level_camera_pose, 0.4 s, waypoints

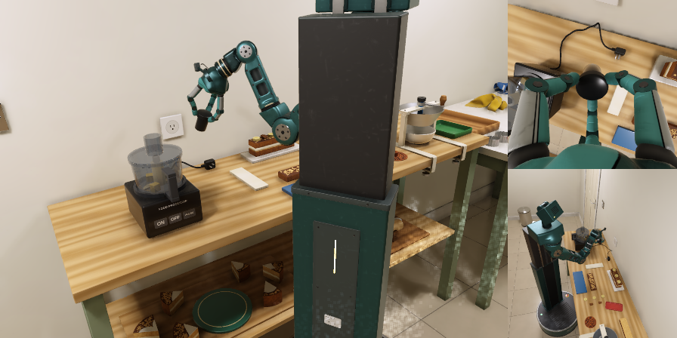R -180 363 1275, -37 91 19, 90 30 32, 44, tips 0 -31 151, 26 15 151, -26 15 152. Base. Camera 619, -2 41 91, 100 5 0
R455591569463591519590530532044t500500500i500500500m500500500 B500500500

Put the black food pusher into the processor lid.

R436572542464593508584528546029t500518492i476486487m525486487
